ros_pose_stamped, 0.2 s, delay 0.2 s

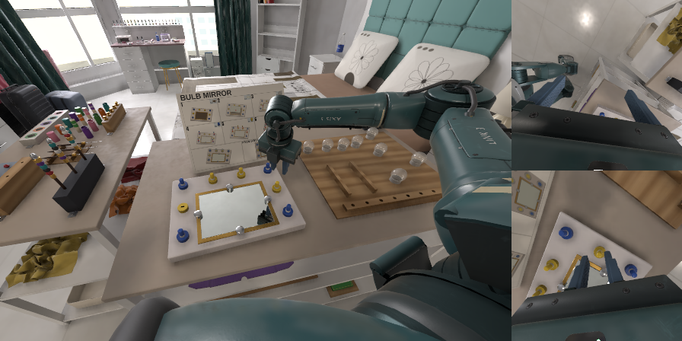R 483 -304 926, 14 -17 -98, -85 -53 -2, 28. L 312 322 1086, 1 0 -100, 100 7 1, 110. Base. Head -26 42. Camera 105 -36 1327, 67 -33 -67, -44 -90 0
right_pose: {position: {x: 0.4825, y: -0.3043, z: 0.9263}, orientation: {x: 0.868, y: -0.484, z: 0.103, w: 0.043}}
right_gripper: {position: 0.0283}
left_pose: {position: {x: 0.3115, y: 0.3221, z: 1.0856}, orientation: {x: 0.681, y: 0.732, z: 0.000, w: 0.004}}
left_gripper: {position: 0.1100}
base: {forward: 0.0000, left: 0.0000, turn_left: 0.000}
head: {pan: -0.455, tilt: 0.733}

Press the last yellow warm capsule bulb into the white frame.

right_pose: {position: {x: 0.4821, y: -0.3052, z: 0.9263}, orientation: {x: 0.868, y: -0.484, z: 0.103, w: 0.043}}
left_pose: {position: {x: 0.3113, y: 0.3218, z: 1.0856}, orientation: {x: 0.681, y: 0.732, z: 0.001, w: 0.004}}
base: {forward: -0.0142, left: -0.0555, turn_left: 0.091}
